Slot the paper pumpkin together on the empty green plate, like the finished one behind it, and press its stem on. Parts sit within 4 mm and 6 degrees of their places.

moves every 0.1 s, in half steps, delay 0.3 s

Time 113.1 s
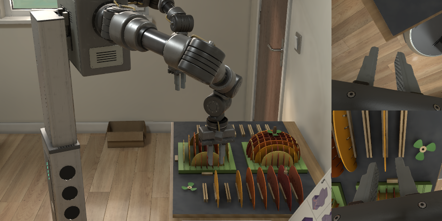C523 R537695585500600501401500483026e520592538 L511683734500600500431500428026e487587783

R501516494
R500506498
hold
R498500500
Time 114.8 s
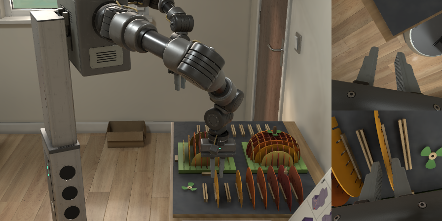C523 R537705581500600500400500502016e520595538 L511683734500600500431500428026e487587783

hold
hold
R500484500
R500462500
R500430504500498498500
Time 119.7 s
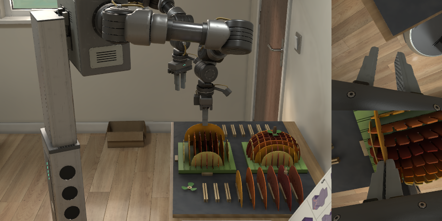C523 R533693658500600500498500400001e554594609 L511683734500600500431500428026e487587783

R500502500
hold
hold
R500500500500500500512
hold
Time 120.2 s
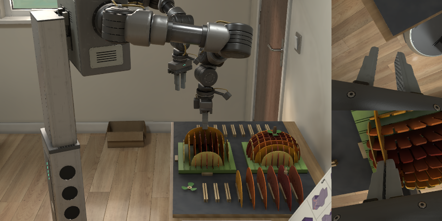C523 R533696658500600500498500400001e553596609 L511683734500600500431500428026e487587783

hold
hold
R500494500
R500484500
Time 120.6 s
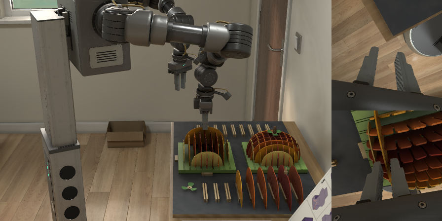C523 R533696658500600500498500400013e553596609 L511683734500600500431500428026e487587783

R501482508
R501488522
R501500526
R500510516
R500516504
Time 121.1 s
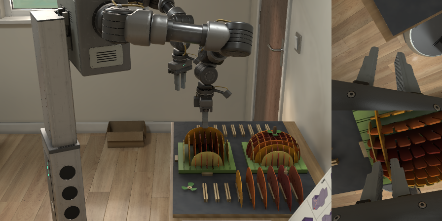C523 R533694658500600500498500400013e553595610 L511683734500600500431500428026e487587783

R500520498
R498522498
R498522498
R500516500
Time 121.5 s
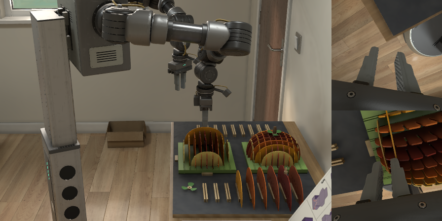C523 R534695662500600500498500400013e553596613 L511683734500600500431500428026e487587783

R500508500
hold
hold
hold
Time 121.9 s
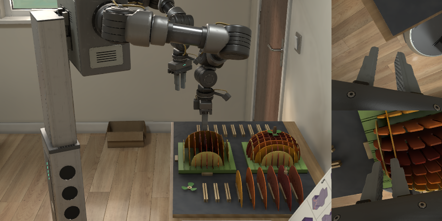C523 R533699662500600500498500400013e553599613 L511683734500600500431500428026e487587783

R500488500
R502472496500502500500
R507464475500514500500
R514472450500528500513
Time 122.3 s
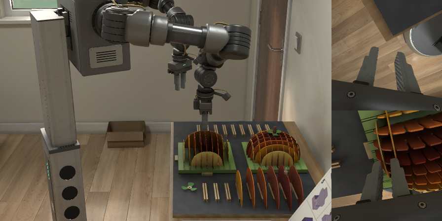C523 R533699662500600500498500400013e553599613 L511683734500600500431500428026e487587783

R518484433500536500500e500482430
R520494429502538500500e495488424
R521500427500540500500
R521500427500540502500
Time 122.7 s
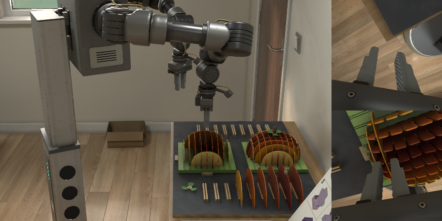C523 R535693655500600500485500401013e553595607 L511683734500600500431500428026e487587783

R522498429500540502500
R520500429500540500500
R519500427500540500500
R519500427500540500500
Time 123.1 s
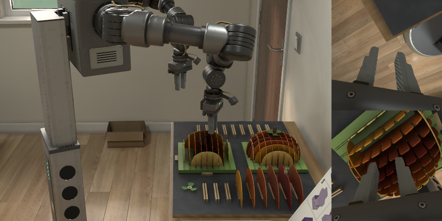C523 R540692641500600500458500409026e552593591 L511683734500600500431500428026e487587783

R521500427498542500500e474490431
R520502429498540500500e472492439
R520500429500540500500e469492439
R521500427500540500500
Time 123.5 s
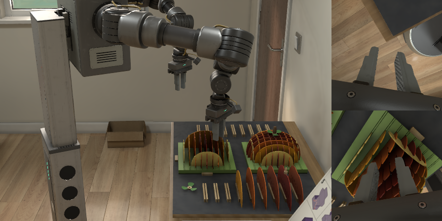C523 R544692626500600501434500425026e547592575 L511683734500600500431500428026e487587783

R521498427500540500500
R521500427500540500500
R520500429500540498500
R519500427500540500500
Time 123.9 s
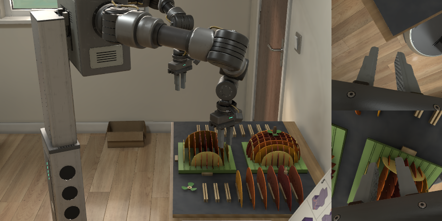C523 R548692611499600500415500447026e540591562 L511683734500600500431500428026e487587783

R519500427498540500500
R521502427498540500500
R520506429500540500500
R518514435500536500500
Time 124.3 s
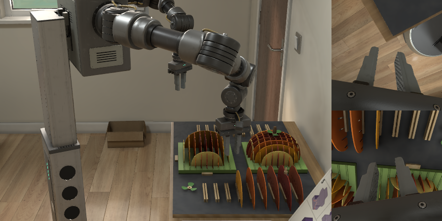C523 R552692596500600501404500473026e532590550 L511683734500600500431500428026e487587783

R513526456500524500500e491502491
R506532481500512500500
R503524496
hold
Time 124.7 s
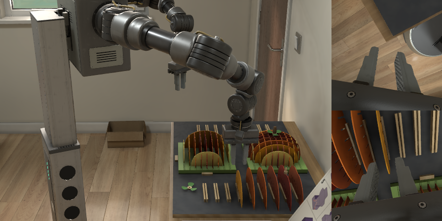C523 R556694582499600500400499499026e526590543 L511683734500600500431500428026e487587783

hold
hold
hold
R500512500500500498490
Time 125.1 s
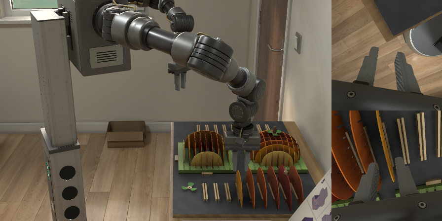C523 R557699581499600500400499502026e526591544 L511683734500600500431500428026e487587783

R500524500
R500532500
R500530500
R500518500
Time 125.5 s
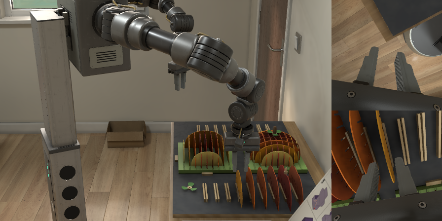C523 R557700581500600500400500502018e526591544 L511683734500600500431500428026e487587783

R498506500
hold
R498500500500500500484
hold
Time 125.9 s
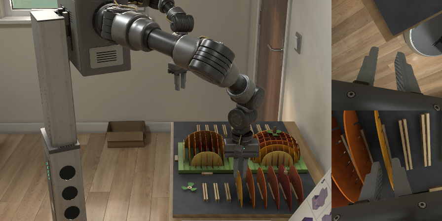C523 R557705581500600500400500502016e528594545 L511683734500600500431500428026e487587783

hold
hold
hold
hold
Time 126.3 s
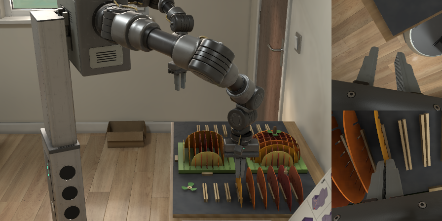C523 R556705581500600500400500502002e527594545 L511683734500600500431500428026e487587783

R500482502
R500462502
R500432504500498500500
R497408504500494500500
R490400517500484500500
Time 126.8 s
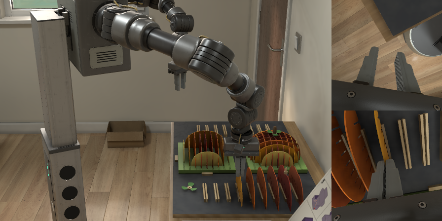C523 R557703581500600500400500502001e527594545 L511683734500600500431500428026e487587783

R483410526498472500500
R482432534498464500500
R480454539500462500500e511480509
R479476541500462502500
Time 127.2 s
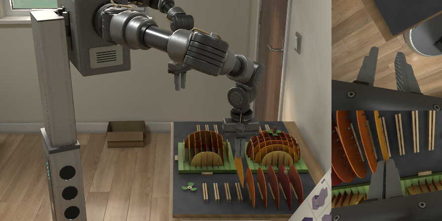C523 R555685583500600500400501494001e523587541 L511683734500600500431500428026e487587783

R478486539500462502500
R478494539500460502500
R481496541500460500500
R479500541500460500500
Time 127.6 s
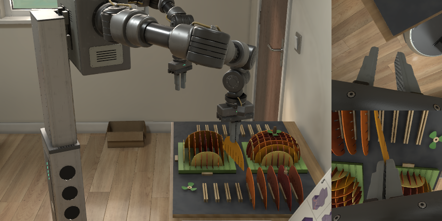C523 R551676591500600500405500468001e525583542 L511683734500600500431500428026e487587783

R479500541500462500500
R478500539500462500500
R478500539500460500500e526496529
R478500539500460500500e526494531
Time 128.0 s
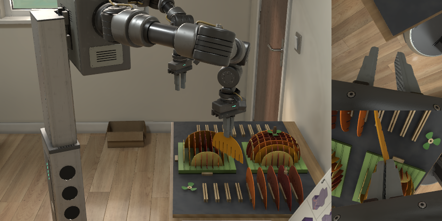C523 R547676599500600500418500443001e529583546 L511683734500600500431500428026e487587783

R479500541500462502500
R481498541500462502500
R479500541500460500500
R478500539502462500500
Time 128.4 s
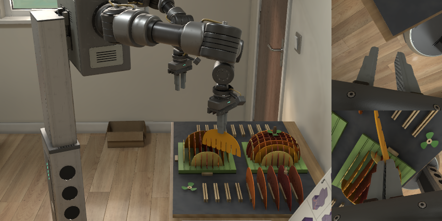C523 R543676607500600500437500422001e534583552 L511683734500600500431500428026e487587783

R478500539502462500500
R480500539500460500500
R481500541500460500500
R479500541500460500500e526496547
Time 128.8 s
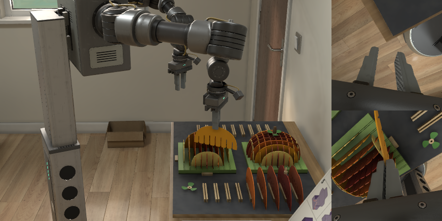C523 R539676615500600500460500408001e539583559 L511683734500600500431500428026e487587783

R480500539500464500500
R485510528500474500500
R490520517500484500500
R495518507
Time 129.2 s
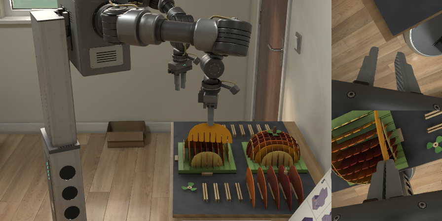C523 R535676623500600500488500401001e544584568 L511683734500600500431500428026e487587783

hold
hold
hold
hold
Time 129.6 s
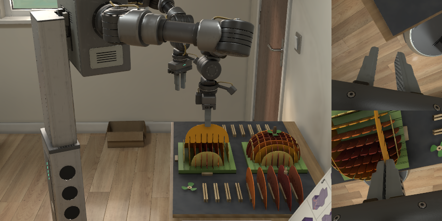C523 R533679627500600500498500400001e547585573 L511683734500600500431500428026e487587783

R500508500
R500518498
R500524498
R500526498
R500532500
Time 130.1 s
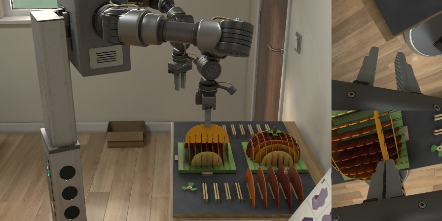C523 R533679627500600500498500400001e547586573 L511683734500600500431500428026e487587783

R498540500
R500544500
R500544500
R500542500
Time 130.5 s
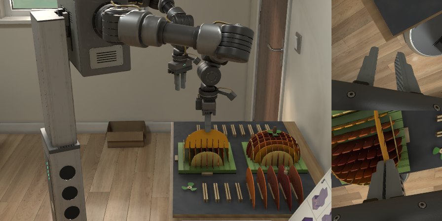C523 R533685626500600500498500400001e547590574 L511683734500600500431500428026e487587783

R500536500
R500520500
R500508500
hold
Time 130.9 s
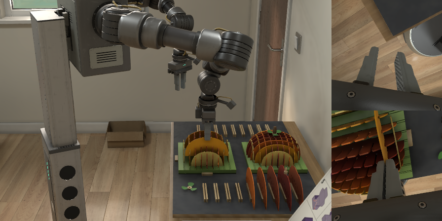C523 R533694627500600500498500400001e546596575 L511683734500600500431500428026e487587783

hold
hold
R500500500500500500512
hold
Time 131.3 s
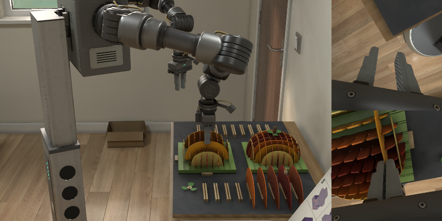C523 R533696627500600500498500400001e546598575 L511683734500600500431500428026e487587783

hold
hold
R500494500
R500484500
R499480492
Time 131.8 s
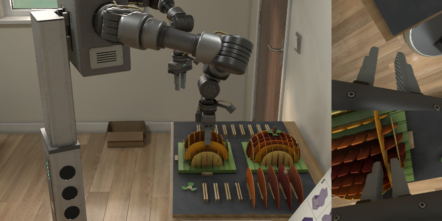C523 R533696627500600500498500400013e546598575 L511683734500600500431500428026e487587783

R497488478
R497500474
R498510484
R500516496
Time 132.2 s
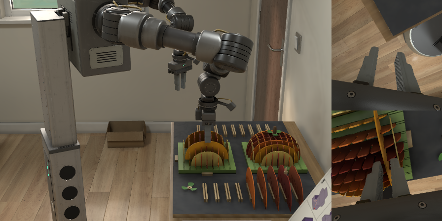C523 R533694626500600500498500400013e546596574 L511683734500600500431500428026e487587783

R500522502e503506506
R500522502
R500520500
R500514500
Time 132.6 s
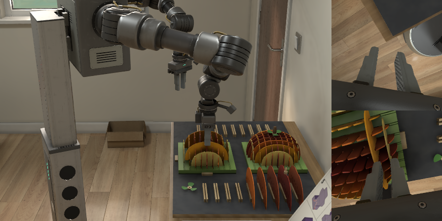C523 R533696623500600500498500400013e544597570 L511683734500600500431500428026e487587783

hold
R500506500
hold
hold
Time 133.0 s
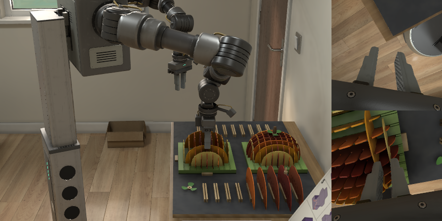C523 R533699623500600500498500400013e545598571 L511683734500600500431500428026e487587783

R500488500
R502472498
R510466487500512500500
R519470476500526500513
R524482467500536500500
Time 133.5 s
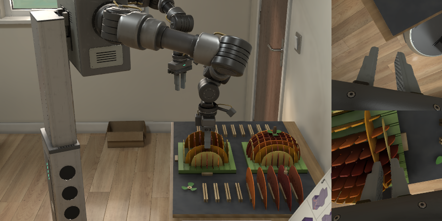C523 R533697623500600500498500400013e545598571 L511683734500600500431500428026e487587783

R528494462500540500500
R531500460500540500500
R530500462500540500500
R530500464500540500500
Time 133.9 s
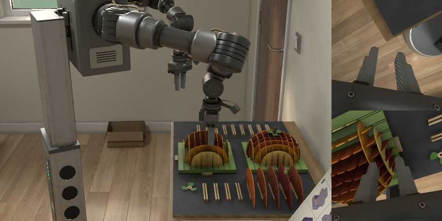C523 R537692618500600500479500402026e542594566 L511683734500600500431500428026e487587783

R528500464500540500500
R530500462500540500500
R530500462500540500500
R530500462500538500500
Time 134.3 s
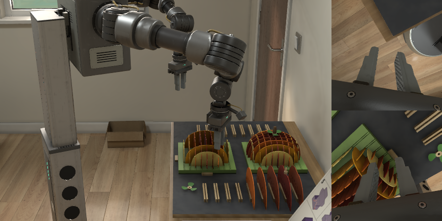C523 R543692610500600500452500412026e538593558 L511683734500600500431500428026e487587783

R530500464498540500500e488492481
R528498464498540500500e490488485
R528498464500540498500
R528500462500538500500
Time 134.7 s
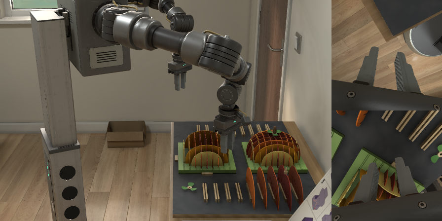C523 R549692602500600501430500429026e534592553 L511683734500600500431500428026e487587783

R530500462500540500500
R530500462500540500500
R530500462500540500500
R530500464500540500500
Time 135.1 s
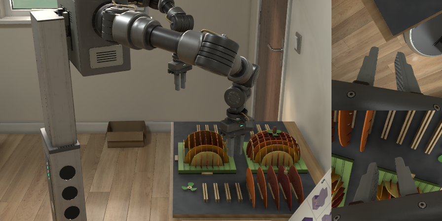C523 R555692595500600500413500451026e532591549 L511683734500600500431500428026e487587783

R528500464500540500500
R528502462498538498500
R528504464498536498500
R521516475500526500500
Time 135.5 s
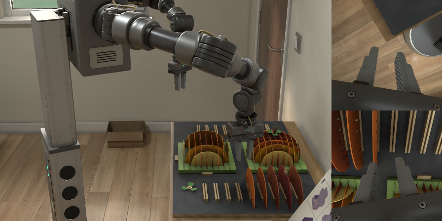C523 R561692587500600500402500478026e529591547 L511683734500600500431500428026e487587783

R510526487500516500500
R503522496
hold
hold
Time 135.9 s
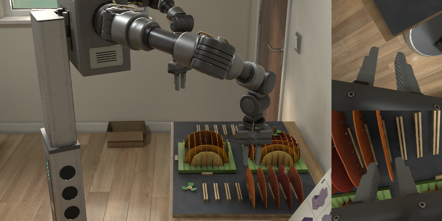C523 R566695581500600500400500500026e528591546 L511683734500600500431500428026e487587783

hold
hold
R498512500500500500490
R500526500
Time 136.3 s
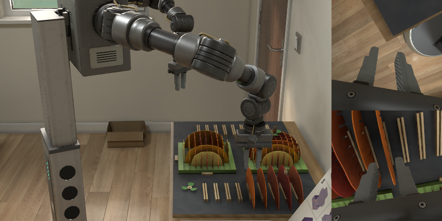C523 R566696581500600500400500502026e529593547 L511683734500600500431500428026e487587783

R500532500
R500530500
R498518500
hold
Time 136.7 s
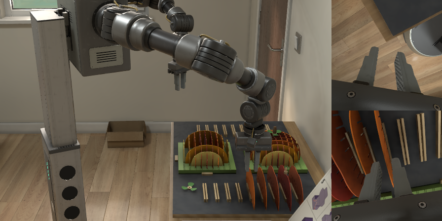C523 R566700581500600500400500502016e529594547 L511683734500600500431500428026e487587783

hold
R500500500500500500484
hold
hold
hold
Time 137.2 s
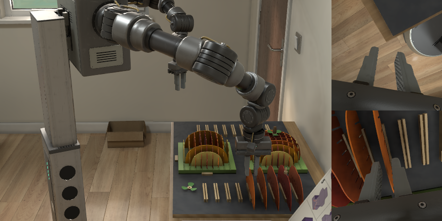C523 R566703581500600500400500502016e530596548 L511683734500600500431500428026e487587783

hold
hold
R498482500
R498460500e495476489
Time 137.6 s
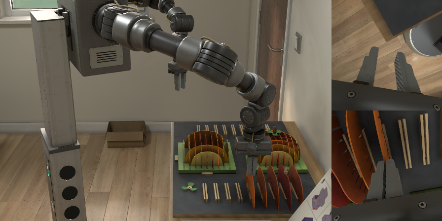C523 R566703581500600500400500502001e530596549 L511683734500600500431500428026e487587783

R498428502e490464483
R497404508500496500500e485460480
R490394521500486500500e486458482
R484400536500476500500e495462491
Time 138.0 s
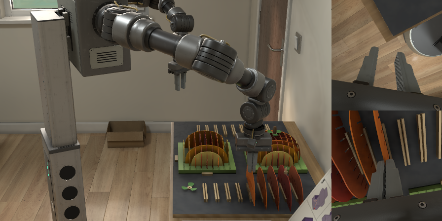C523 R566698581500600500400500502001e529594547 L511683734500600500431500428026e487587783

R478424549500470500500e502470502
R473448560500464502500
R471472564500460502500
R472486566500458502500
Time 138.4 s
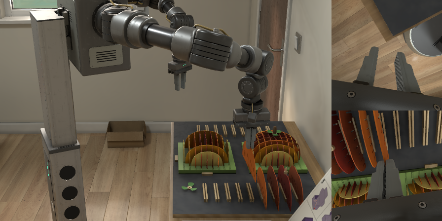C523 R564678586501600500400501491001e527586544 L511683734500600500431500428026e487587783

R469496564500460500500e533486536 Le500500502
R469500564500460500500e533482540
R471500564500460500500
R470500566500460500500
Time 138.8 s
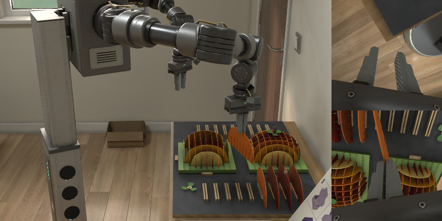C523 R558672599500600500407500463001e531583548 L511683734500600500431500428026e487587783

R470500566500460500500
R471498564500460500500
R471500564500460502500
R469500564500460502500e533486558
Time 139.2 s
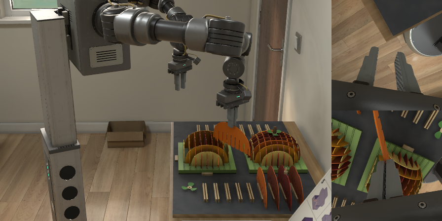C523 R552672612500600500421500439001e537581557 L511683734500600500431500428026e487587783

R469500564500460500500e532476569
R469498564502460500500e528478569
R471498564500462500500
R471498564500460500500
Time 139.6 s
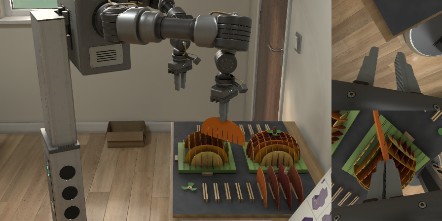C523 R546672625500600500442500419001e544580568 L511682734500600500431500428026e487587783

R471502564500460500500
R469500564502460500500
R469498564502460500500
R471500560500462500500
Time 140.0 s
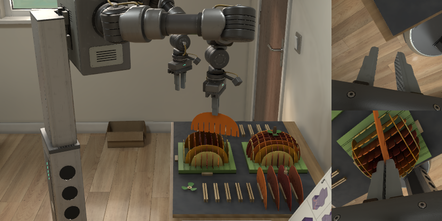C523 R540672638500600500467500406001e550577583 L511683734500600500431500428026e487587783

R479510545500472500500
R489520526500484500500
R495518511
hold
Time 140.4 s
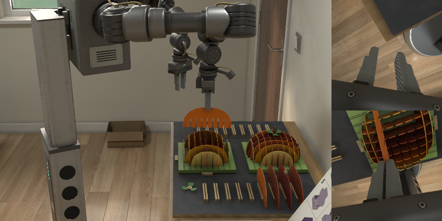C523 R534672651500600500494500400001e553578598 L511683734500600500431500428026e487587783

hold
hold
hold
hold
